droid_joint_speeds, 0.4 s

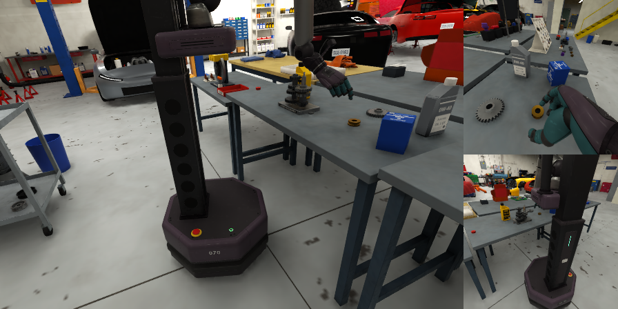R joints 2 68 9 106 51 -49 31, 574 -30 781, 51 14 -85, 27 -96 1, 34, tips 15 13 125, 15 81 126, 6 43 75, -10 40 66, -22 39 60. Torso joints 745. Base. Camera 113 -984 1059, 0 88 -47, 100 -3 -7

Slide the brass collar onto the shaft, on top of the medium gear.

[0.07, 0.36, -0.06, -0.47, 0.15, 0.08, -0.06, 0.64, 0.000, 0.000, 0.000, 0.000, 0.000, 0.000, 0.000, 0.000, 0.000, 0.000, 0.000, 0.000, 0.000, 0.000, 0.000, 0.000, 0.000, 0.000, 0.000]
